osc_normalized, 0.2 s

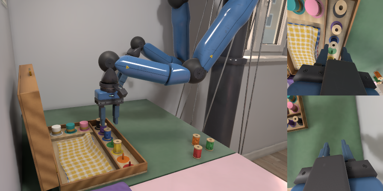R 410 -210 147, 46 0 -89, 0 -100 0, 38. L 560 76 79, 0 0 -100, -100 0 0, 40. Base. Camera 814 795 410, -46 -84 -29, -88 47 5

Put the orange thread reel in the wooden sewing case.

[0.000, 0.000, 0.000, 0.000, 0.000, 0.000, 0.19, -0.017, 0.007, 0.026, -0.013, 0.001, 0.000, 0.14, 0.000, 0.000, 0.000]
